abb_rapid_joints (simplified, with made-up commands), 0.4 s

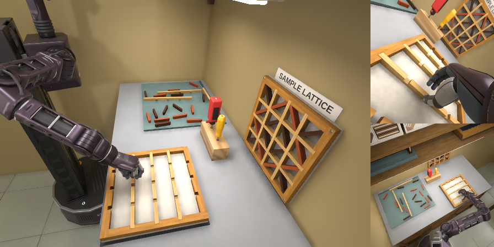R joints 63 123 -103 97 -55 15 143, 200 -614 53, 2 -11 -99, 95 -30 5, 19, tips 12 22 105, 20 54 105, 5 54 105, -8 35 50, -18 34 45. Torso joints 634. Base. Camera 141 -1055 614, 41 68 -61, 88 -48 5
MoveAbsJ [63.0,123.4,-102.8,96.5,-54.6,14.6,142.8], v10, fine, tool0;
g_MoveTo 19.2;
Set_thumb [12.2,22.5,104.7];
Set_index [19.9,54.1,104.9];
Set_middle [4.6,54.4,105.4];
Set_ring [-8.4,35.2,49.7];
Set_little [-17.9,33.8,45.1];
Set_torso [634.5];
Set_base [0.0,0.0,0.0];

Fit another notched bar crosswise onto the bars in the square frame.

MoveAbsJ [59.0,126.5,-96.0,98.1,-53.5,18.4,144.0], v100, fine, tool0;
Set_thumb [12.1,22.8,104.6];
Set_index [19.9,53.8,104.9];
Set_middle [5.1,55.0,105.4];
Set_ring [-8.4,34.0,55.2];
Set_little [-18.1,33.1,48.5];
Set_base [0.1,0.0,0.0];
